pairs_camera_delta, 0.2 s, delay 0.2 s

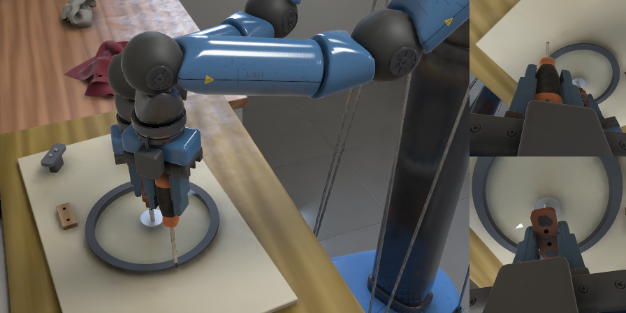R -152 50 1057, 2 78 62, -98 15 -16, 27. L -95 62 862, 2 78 62, -92 -23 31, 29. Base. Camera 801, -1 -78 -62

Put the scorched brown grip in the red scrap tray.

R: position x=-2 y=-8 z=+7 rotation rx=+0.1 ry=+0.4 rz=+0.3 grip=-26 | L: position x=+0 y=+0 z=+0 grip=-9
